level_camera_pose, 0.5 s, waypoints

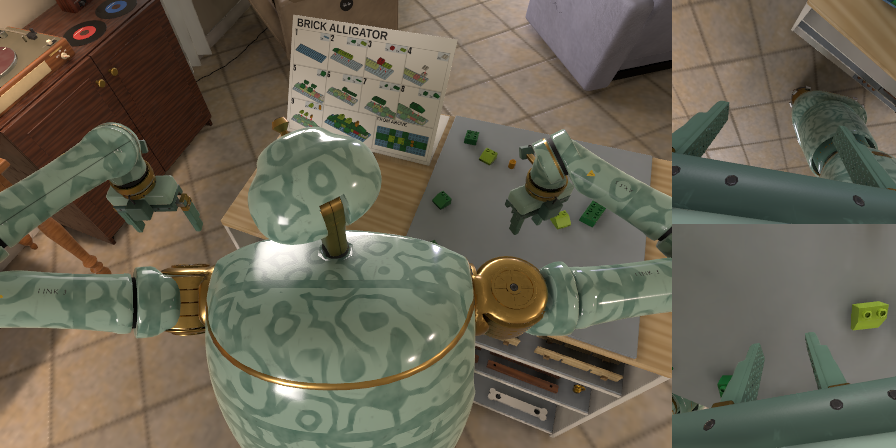R 320 791 517, 0 100 2, 93 -1 37, 44. L -401 661 477, 0 100 0, 100 0 -5, 110. Base. Camera 857, -9 82 56, 99 11 0
R580698379500600502593499537044 L400665369500600500600500495110 B500500500

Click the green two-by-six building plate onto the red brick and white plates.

B491525500
